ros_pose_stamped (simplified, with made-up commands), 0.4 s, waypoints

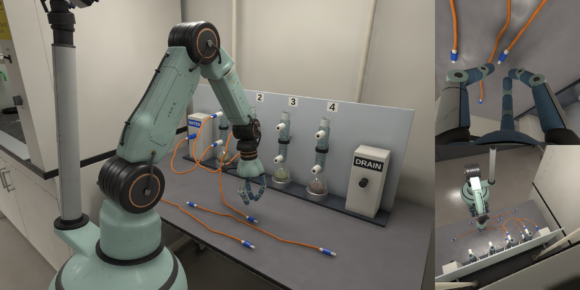R 400 -73 92, 0 -14 -99, 100 -5 1, 20, tips 0 -34 146, 9 5 147, -8 5 147. Base. Camera -368 -545 629, 72 59 -35, 63 -77 -1
pose: {position: {x: 0.4004, y: -0.0735, z: 0.0917}, orientation: {x: 0.724, y: 0.687, z: -0.047, w: 0.049}}
gripper: {position: 0.0201}
thumb: {thumb_x: 0.0000, thumb_y: -0.0342, thumb_z: 0.1462}
index: {index_x: 0.0089, index_y: 0.0049, index_z: 0.1465}
middle: {middle_x: -0.0085, middle_y: 0.0049, middle_z: 0.1466}
base: {forward: 0.0000, left: 0.0000, turn_left: 0.000}

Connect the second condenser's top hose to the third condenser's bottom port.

pose: {position: {x: 0.4016, y: -0.0757, z: 0.0173}, orientation: {x: 0.737, y: 0.673, z: -0.049, w: 0.049}}
gripper: {position: 0.0198}
index: {index_x: 0.0089, index_y: 0.0050, index_z: 0.1465}
middle: {middle_x: -0.0081, middle_y: 0.0048, middle_z: 0.1464}
base: {forward: 0.0000, left: 0.0001, turn_left: 0.000}
